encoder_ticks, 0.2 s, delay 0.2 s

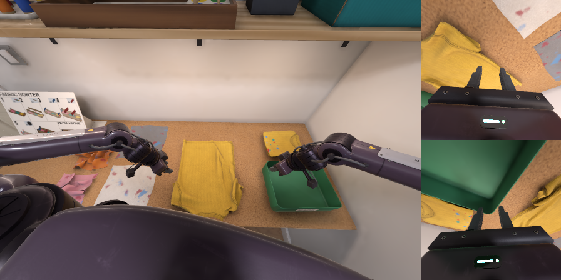R joints 92 57 -117 112 -48 -13 94, 471 -201 120, 25 18 -95, -71 70 -6, 35. L joints 77 87 -107 129 -50 -18 83, 345 283 111, 21 -17 -96, 63 77 0, 40. Torso joints 790. Base. Camera 126 19 711, 57 15 -81, 26 -97 0
3099,2697,715,3322,1498,1897,3118,35,2926,3041,828,3517,1483,1842,2996,40,790,0,0,2048

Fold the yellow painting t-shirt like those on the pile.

3099,2697,715,3323,1498,1897,3118,35,2926,3042,828,3517,1483,1842,2996,40,790,-4,2,1935
